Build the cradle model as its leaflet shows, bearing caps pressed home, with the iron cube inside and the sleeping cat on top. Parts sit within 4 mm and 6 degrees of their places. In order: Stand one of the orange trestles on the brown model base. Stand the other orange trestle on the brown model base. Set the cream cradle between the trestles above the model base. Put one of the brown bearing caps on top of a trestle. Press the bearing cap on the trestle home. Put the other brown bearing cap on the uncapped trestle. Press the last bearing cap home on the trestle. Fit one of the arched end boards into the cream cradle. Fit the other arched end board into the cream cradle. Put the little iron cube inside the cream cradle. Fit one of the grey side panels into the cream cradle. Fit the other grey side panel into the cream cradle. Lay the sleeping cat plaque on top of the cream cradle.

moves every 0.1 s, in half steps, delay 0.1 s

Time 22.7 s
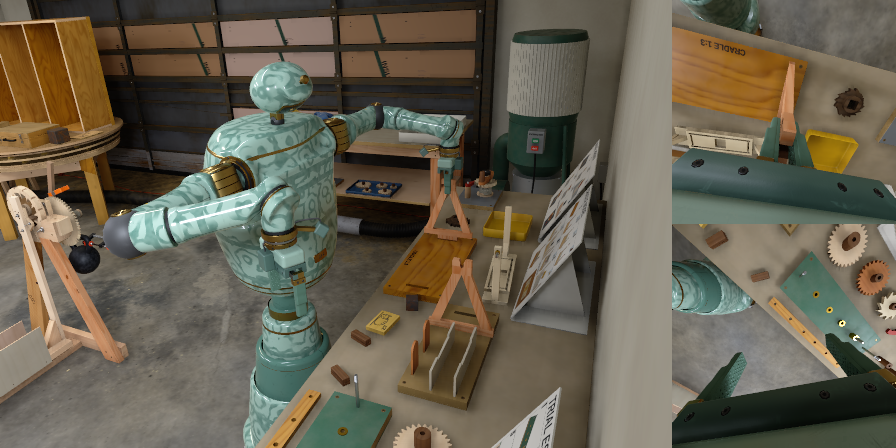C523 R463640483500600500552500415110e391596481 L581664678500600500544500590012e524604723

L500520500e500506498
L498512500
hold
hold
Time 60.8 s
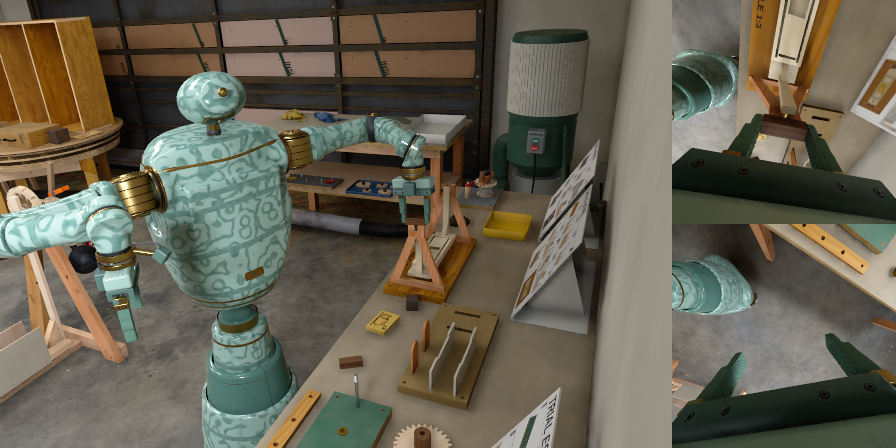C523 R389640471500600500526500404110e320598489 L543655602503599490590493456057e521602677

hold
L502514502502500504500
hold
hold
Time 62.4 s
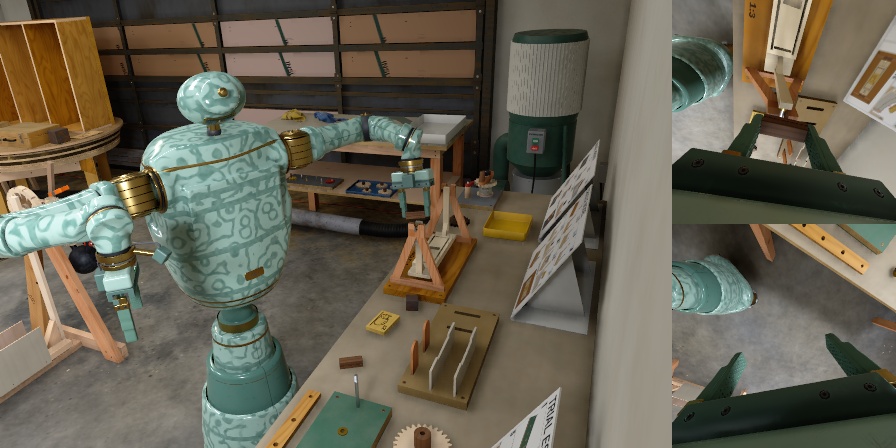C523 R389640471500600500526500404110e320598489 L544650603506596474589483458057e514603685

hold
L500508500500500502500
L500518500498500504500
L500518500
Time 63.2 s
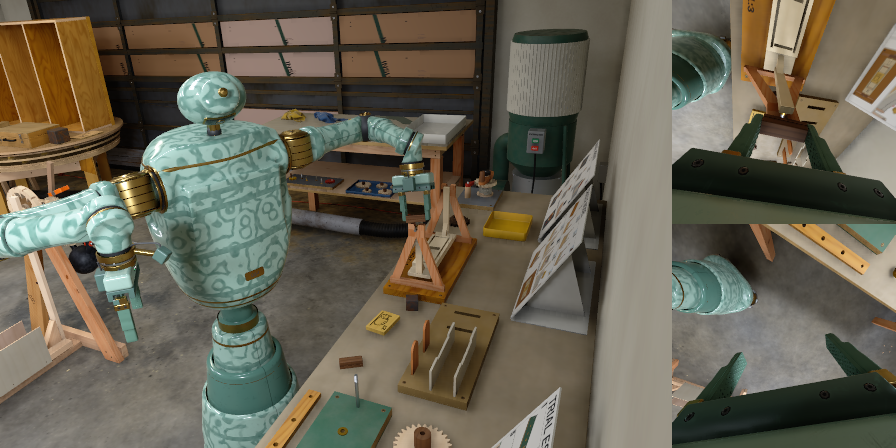C523 R389640471500600500526500404110e320598489 L544653603505596472590484459057e514603686

L498500494
hold
L498500498
L498502500
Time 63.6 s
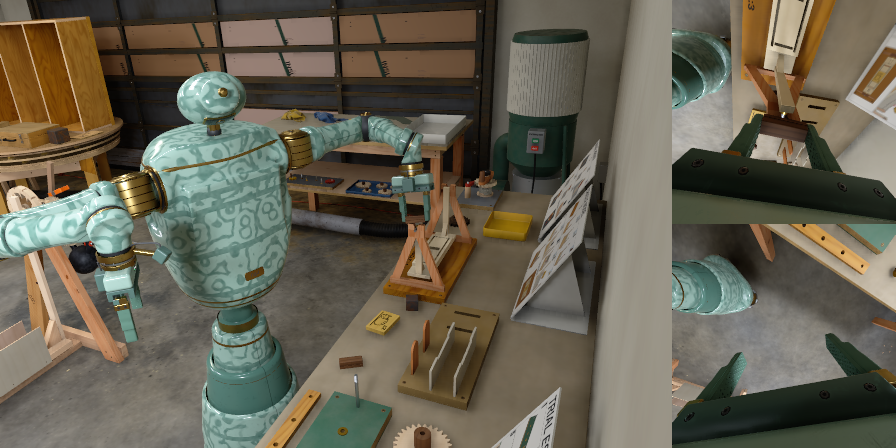C523 R389640471500600500526500404110e320598489 L543653602504596472590484459057e514603685

L498504500502500500500
L500508500516500504500
L502508500530500505500
L502512500538500507500
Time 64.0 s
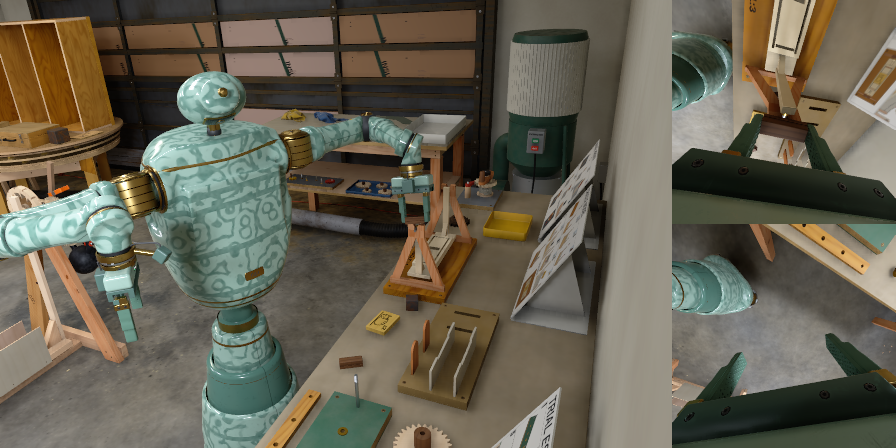C523 R389640471500600500526500404110e320598489 L543654602504597476590486458057e516603683

L502512500538500507500
L500508500524500505500e531492459
hold
hold
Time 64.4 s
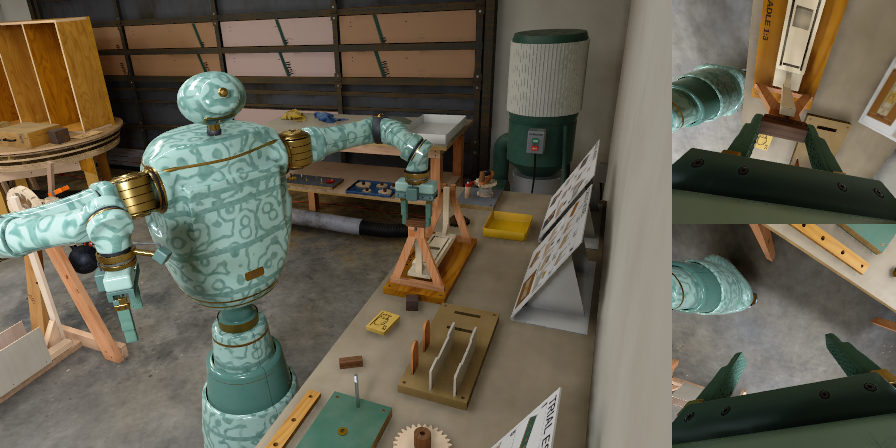C523 R389640470500600500526500403110e320597489 L543656602499600500590501456057e524602672

hold
hold
L500502500500502500515
hold
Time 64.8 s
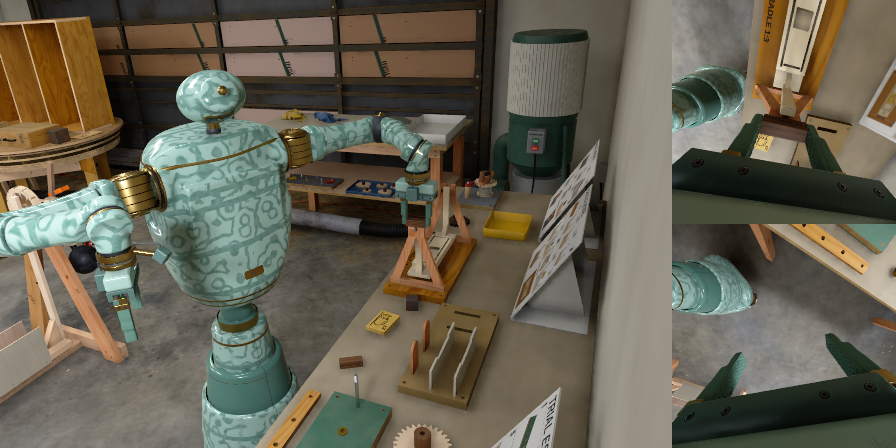C523 R389640471500600500526500404110e319597489 L543656602499600500590501456057e525601672

hold
hold
L498496502
L498486502500498498500
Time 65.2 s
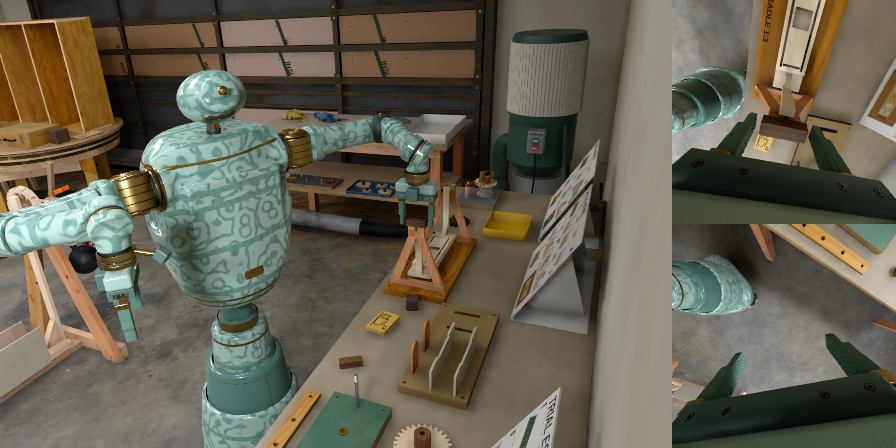C523 R389640471500600500526500404110e319597489 L544657602499600500590501456072e525601672

L500476500
L500470500
L500472500
L500484500
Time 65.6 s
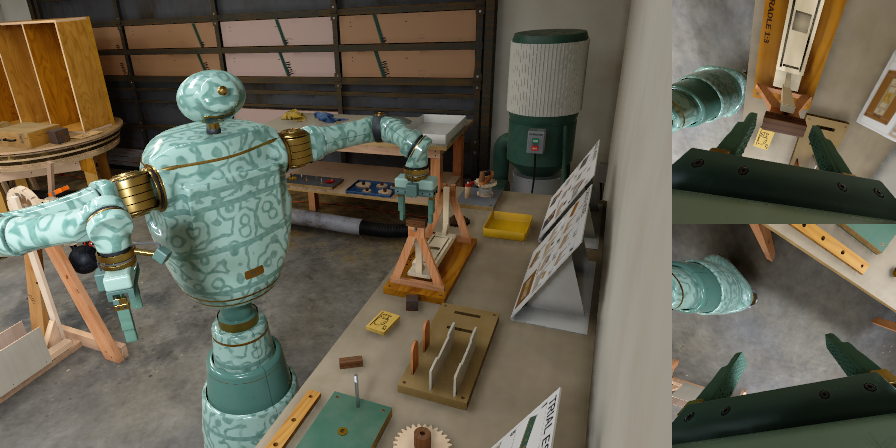C523 R389640471500600500526500403110e319597489 L543653602500600500590500456072e524601672

hold
hold
L500500500500500500460
L500498500500500500460
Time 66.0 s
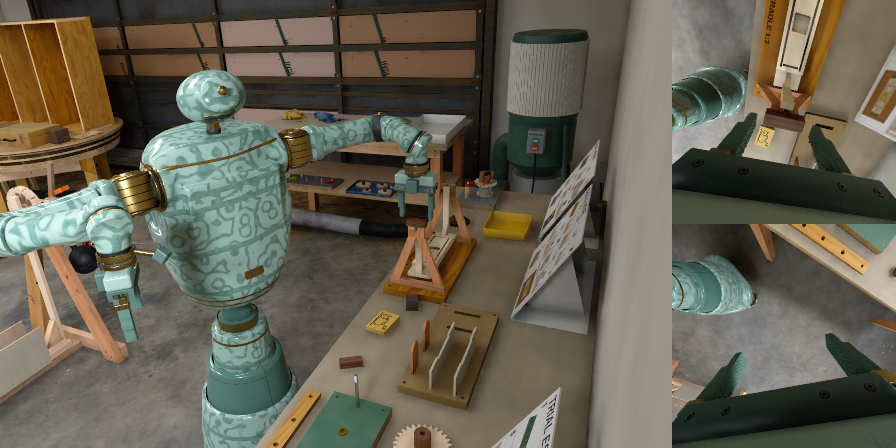C523 R389640471500600500526500404110e319597489 L543651602500600500590500456072e525601672

L500498500500500500472
hold
L498502500
L500512500
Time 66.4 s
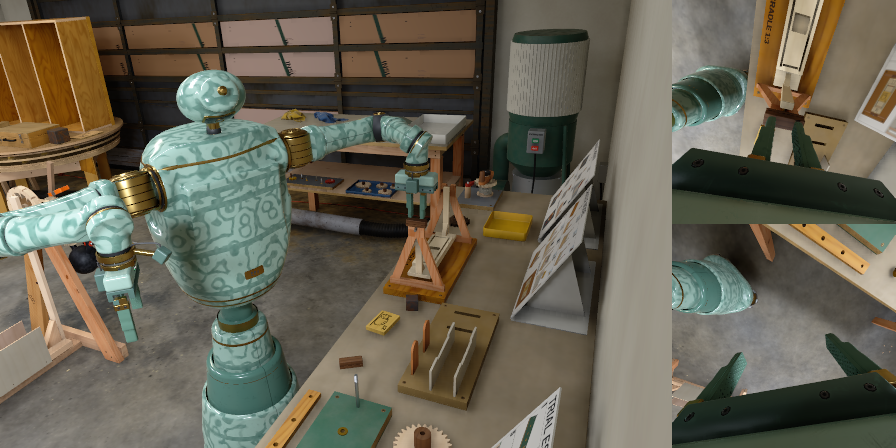C523 R389640471500600500526500404110e319597489 L544650602500600500590500456024e525601672

L502524502
L502528502
L502532502
L504534502
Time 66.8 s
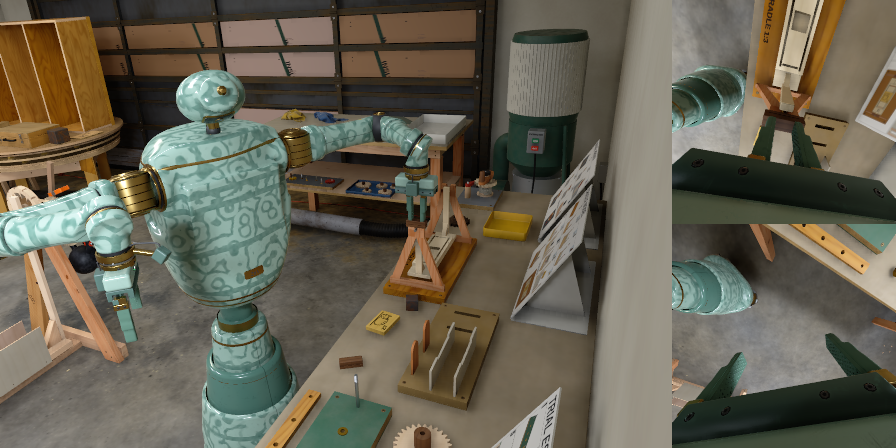C523 R388640471500600500526500404110e319597489 L544653602500600500590500456024e525601672

hold
L504534504500500500500
hold
hold
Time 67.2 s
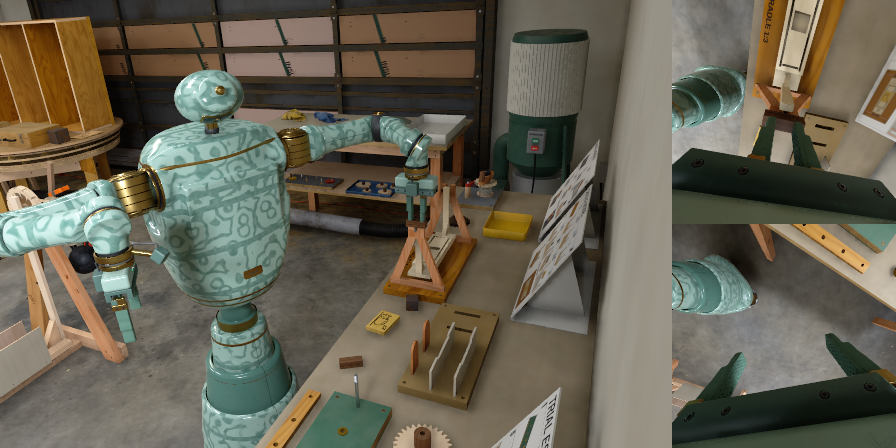C523 R388640471501600500526500404110e319597489 L544653602500600500590500456024e525601672

L502512502
L502490502
L498474494500496500500
L488466484498494500500
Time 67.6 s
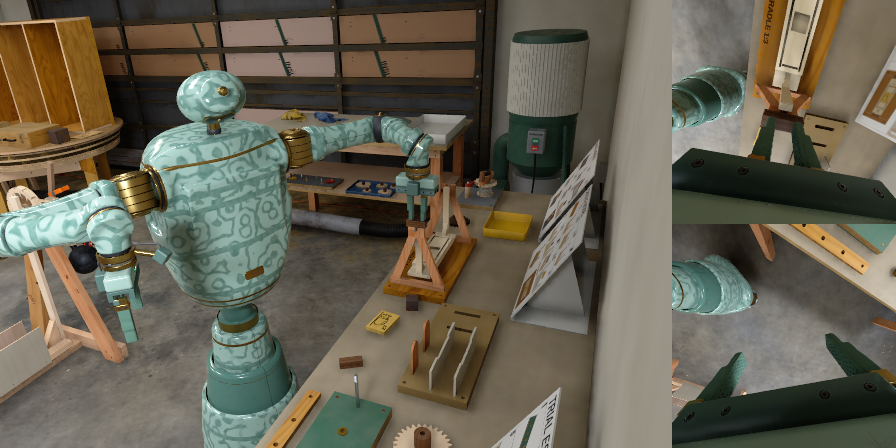C523 R389640471500600500526500404110e319597489 L544651602500600500590501457024e525601672

L473488463500490498500
L461514439500486498500
L450536419500484500500
L442548407500482502500
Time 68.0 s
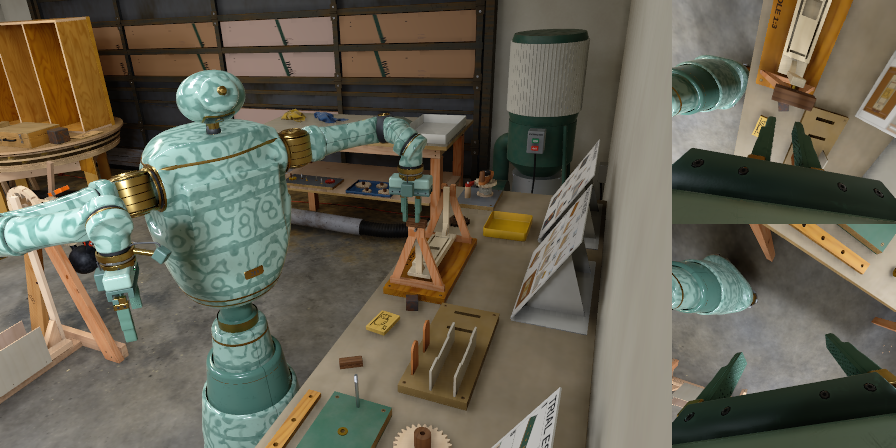C523 R389640471500600500526500403110e319597489 L538651592500600500593500465024e528600666

L436556403500482500500e534506405
L436562403498482500540e528508401
L438562407498484500540e520518398
L440564407498484500540e511528390
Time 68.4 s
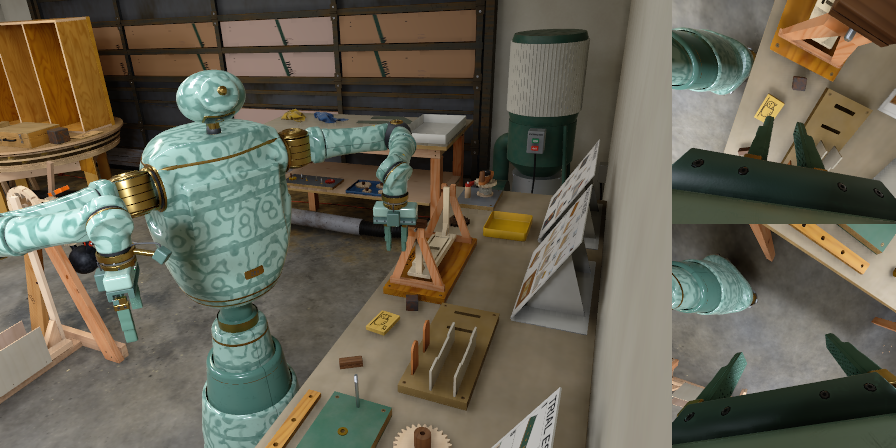C523 R389640471500600500526500404110e320597489 L525663572500600501597500477044e535602646

L440566405498484500514e503530388
L438566407498484500500
L438566407498484500500
L440564407498482500500
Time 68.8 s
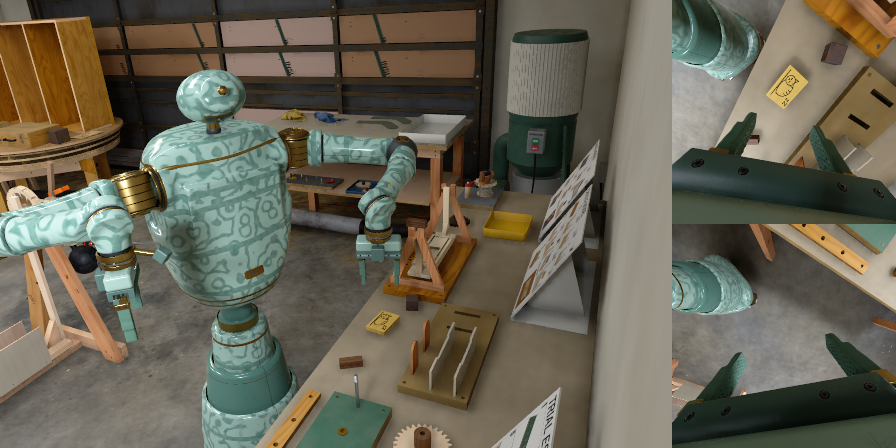C523 R389640471500600500526500404110e319597489 L511677553500600501599500489074e536608622

L440566407498482498500
L440566407498482498500
L444562411498484500500
L448556421498484500500
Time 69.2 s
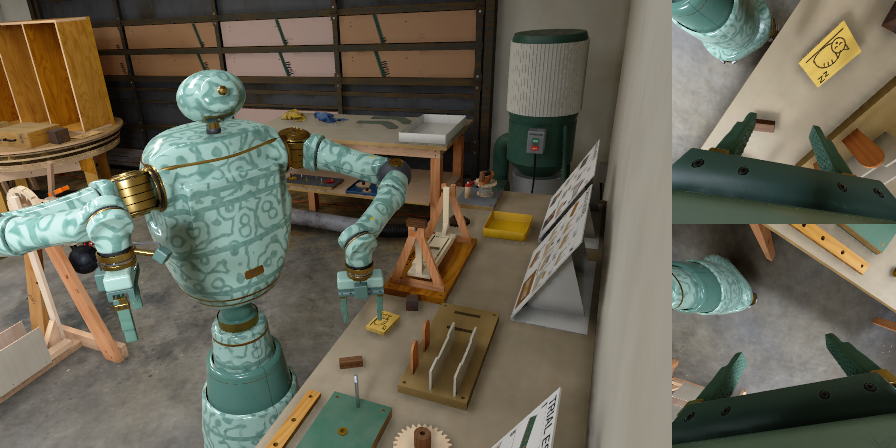C523 R389640471500600500526500404110e319597489 L498691533500600501600500502074e529616599

L459544437498486500500
L473530457498490498500
L487514478
L498504494498498500500
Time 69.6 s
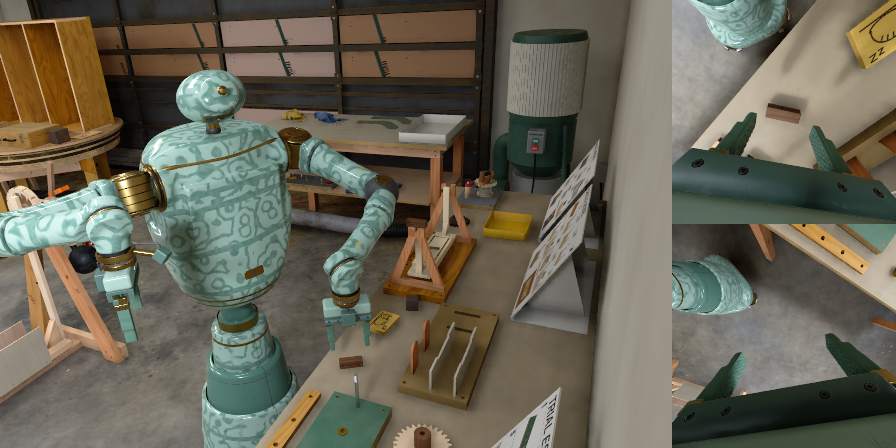C523 R389640471500600500526500404110e319597489 L490700521500600501599500511074e519623585

hold
hold
L502524502
L502546502
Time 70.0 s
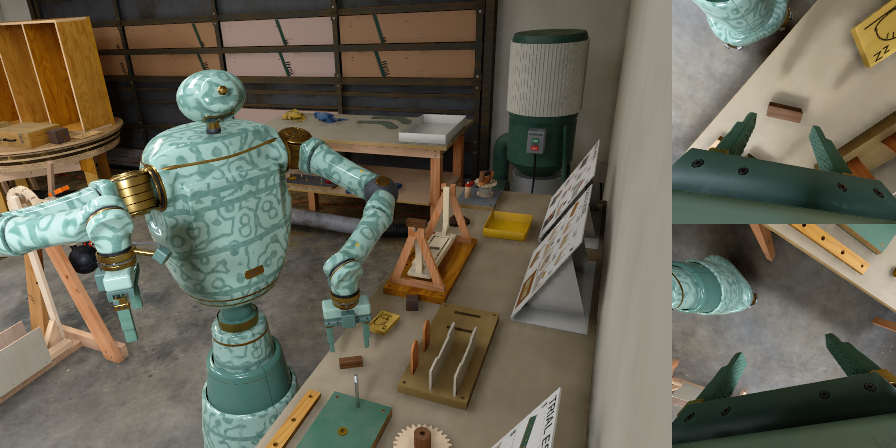C523 R389640471500600500526500404110e319597489 L491700521500600500599500511074e518624585

L500556504
L500550502
L500534500
L500514500500502500460
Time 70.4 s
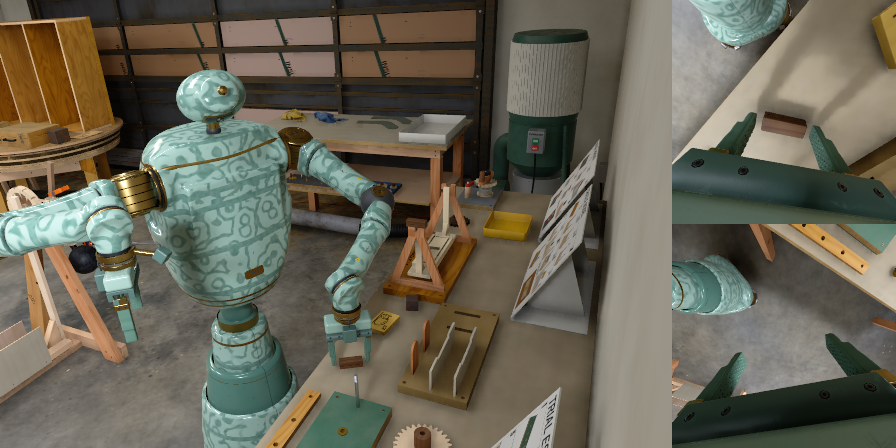C523 R389640471500600500526500403110e319597489 L491711522500600501599500511074e515630585

L500504500500500500460
L500500500500500500460
L500500500500500500490
L500500502500500500490
L500500502498500500490
